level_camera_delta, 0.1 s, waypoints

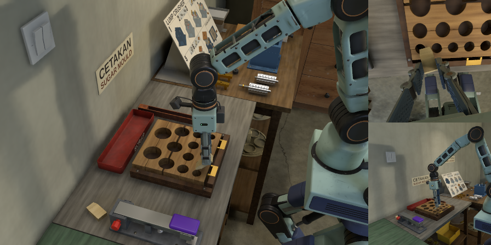R 84 767 753, 9 100 -1, 10 0 100, 29. Base. Camera 881, 2 65 76, 100 -3 0

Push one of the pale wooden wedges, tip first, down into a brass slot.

R518493565496509446490 B500500500
